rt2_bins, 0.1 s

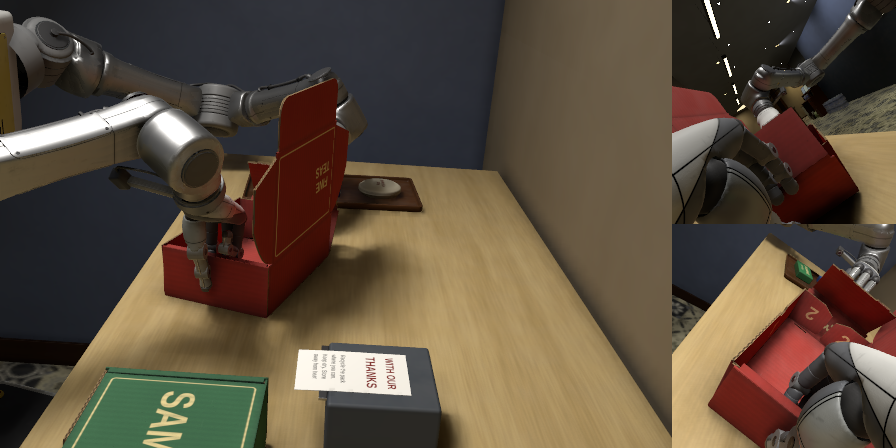R 620 -123 41, 1 -2 -100, -1 100 -2, 3, tips 17 41 134, 24 61 134, 5 60 133, -11 47 59. L 629 189 66, -3 -58 -82, 4 82 -58, 24, tips 15 -30 134, 26 -71 136, 7 -70 135, -11 -43 72. Base. Camera 1029 -963 473, -25 90 -35, 96 29 6

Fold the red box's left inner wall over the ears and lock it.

0 128 128 128 128 128 128 255 127 128 128 128 128 128 128 128 128 128 128 128 128 118 133 121 128 128 176 128 129 128 128 128 128 128 127 128 128 128 128 128 128 128
